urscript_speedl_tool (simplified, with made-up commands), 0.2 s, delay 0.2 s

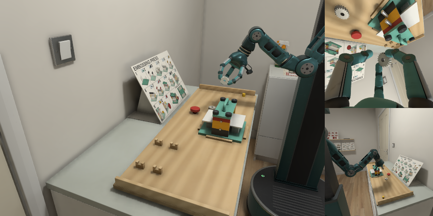R 289 333 1035, -58 67 -46, -2 -58 -81, 35, tips 0 -25 152, 23 13 154, -23 13 155. Base. Camera 528, 0 42 91, 100 1 0

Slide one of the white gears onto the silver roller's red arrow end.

speedl(in_tool([0.138, -0.126, 0.128, 0.06, 0.27, 0.24]), a=5)
rq_move(219)
set_thumb([0.000, 0.000, 0.000])
set_index([0.000, 0.000, 0.000])
set_middle([0.000, 0.000, 0.000])
set_base([0.000, 0.000, 0.00])
